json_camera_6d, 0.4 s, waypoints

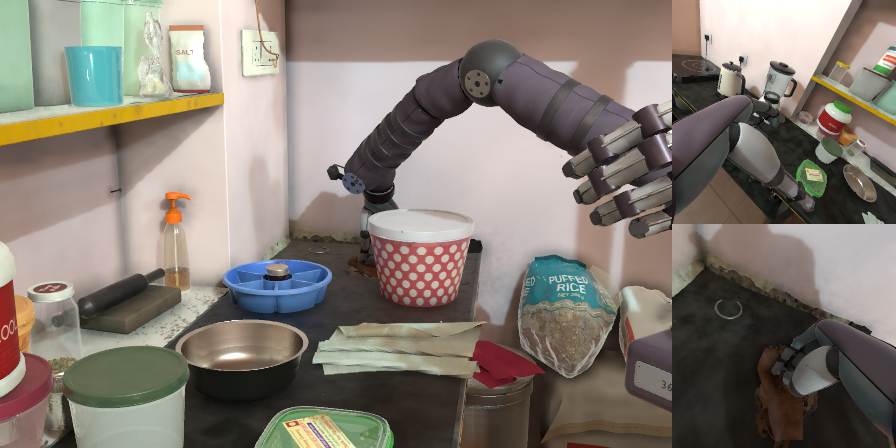R 59 72 1544, -22 97 13, 38 -4 92, 0, tips 13 49 136, 22 47 141, 2 43 139, -12 42 136, -28 45 121. L 205 -39 486, -55 38 75, 77 -11 62, 114, tips 15 24 137, 21 -109 141, 4 -109 141, -13 -110 136, -28 -111 118. Camera 439, 0 -97 -23
{"right": {"position": [0.059, 0.072, 1.544], "rotation": [-0.898, -0.257, 0.356, 0.378, -0.042, 0.925], "gripper": 0.000, "thumb": [0.013, 0.049, 0.136], "index": [0.022, 0.047, 0.141], "middle": [0.002, 0.043, 0.139], "ring": [-0.012, 0.042, 0.136], "little": [-0.028, 0.045, 0.121]}, "left": {"position": [0.205, -0.039, 0.486], "rotation": [-0.319, -0.919, 0.232, 0.773, -0.111, 0.625], "gripper": 0.114, "thumb": [0.015, 0.024, 0.137], "index": [0.021, -0.109, 0.141], "middle": [0.004, -0.109, 0.141], "ring": [-0.013, -0.110, 0.136], "little": [-0.028, -0.111, 0.118]}}

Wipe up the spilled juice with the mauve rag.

{"right": {"position": [0.076, 0.081, 1.516], "rotation": [-0.898, -0.259, 0.356, 0.378, -0.039, 0.925], "gripper": 0.000, "thumb": [0.019, 0.074, 0.121], "index": [0.018, 0.026, 0.130], "middle": [0.004, 0.036, 0.134], "ring": [-0.012, 0.043, 0.136], "little": [-0.028, 0.045, 0.121]}, "left": {"position": [0.205, -0.039, 0.486], "rotation": [-0.318, -0.919, 0.231, 0.773, -0.110, 0.625], "gripper": 0.114, "thumb": [0.015, 0.024, 0.137], "index": [0.021, -0.109, 0.141], "middle": [0.004, -0.109, 0.141], "ring": [-0.013, -0.110, 0.136], "little": [-0.028, -0.111, 0.118]}}
